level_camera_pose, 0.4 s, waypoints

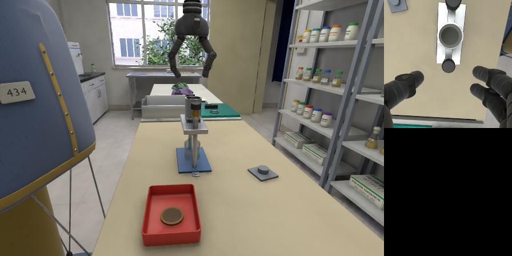R -1 59 733, 0 100 0, -99 0 -13, 75, tips 0 -49 177, 15 48 178, -15 48 178. Base. Camera 368, 1 34 94, 100 -2 0
R500515433500600500401500487075t500500500i500500500m500500500 B500500500

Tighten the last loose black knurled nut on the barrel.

R499504433500600500401500487090t500493500i500508500m500508500
